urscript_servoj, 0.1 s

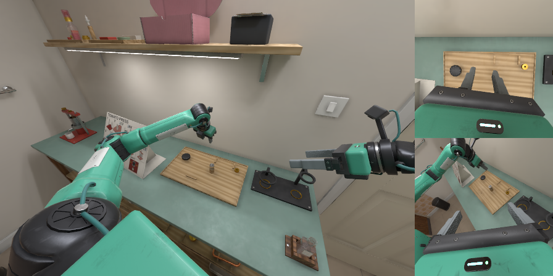R joints 57 24 -30 119 -96 87 12, 510 -16 385, 13 81 -58, 91 -33 -25, 110. L joints 57 59 -49 106 -123 91 36, 637 398 206, 40 11 -91, 2 -99 -12, 40. Torso joints 630. Base. Camera 128 50 657, 67 45 -58, 56 -83 0
servoj([0.9880, 0.4155, -0.5220, 2.0823, -1.6779, 1.5146, 0.2175]) # right
rq_move(0) # right
servoj([0.9958, 1.0281, -0.8494, 1.8524, -2.1446, 1.5931, 0.6263]) # left
rq_move(162) # left
set_torso([0.630])
set_base([0.000, 0.000, 0.0000])

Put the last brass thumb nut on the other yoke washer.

servoj([0.9866, 0.4157, -0.5220, 2.0827, -1.6783, 1.5138, 0.2166]) # right
servoj([0.9734, 0.9517, -0.8553, 1.8241, -2.1731, 1.5995, 0.8098]) # left
set_base([0.000, 0.000, -0.0002])
